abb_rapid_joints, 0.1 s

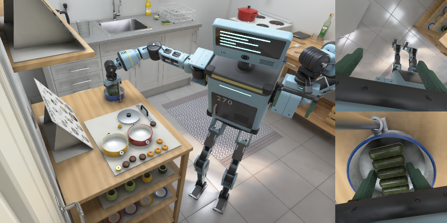R joints 87 99 -88 64 -76 74 -108, 237 -782 25, -5 2 -100, 94 -32 -5, 62. L joints 18 140 40 105 147 -97 41, 341 266 435, 0 0 -100, 0 -100 0, 110. Torso joints 440. Base. Camera 1240 226 970, -69 -39 -62, -53 84 6
T_ROB_R: MoveAbsJ [86.7,99.4,-87.7,64.4,-76.3,73.7,-108.1], vmax, fine, tool0;
T_ROB_R: g_MoveTo 61.6;
T_ROB_L: MoveAbsJ [17.8,140.4,39.7,105.4,146.8,-96.8,40.5], vmax, fine, tool0;
T_ROB_L: g_MoveTo 110.0;
Set_torso [439.6];
Set_base [0.0,0.0,0.0];

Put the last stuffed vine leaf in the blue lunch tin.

T_ROB_R: MoveAbsJ [86.7,99.4,-87.7,64.4,-76.3,73.7,-108.3], vmax, fine, tool0;
T_ROB_R: g_MoveTo 64.5;
Set_base [0.0,-0.2,0.0];
